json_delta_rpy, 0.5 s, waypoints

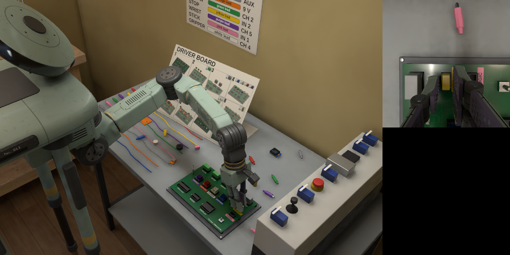R 502 -440 52, -1 -24 -97, -100 0 1, 17. Base. Camera -126 -913 995, 51 58 -63, 74 -67 0

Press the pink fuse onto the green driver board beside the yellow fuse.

{"arm": {"position": {"x": 0.5, "y": 9.7, "z": 37.0}, "rotation": {"roll": 0.1, "pitch": 0.0, "yaw": 0.0}}, "base": {"forward": 0.0, "left": -0.1, "turn_left": 0.0}}
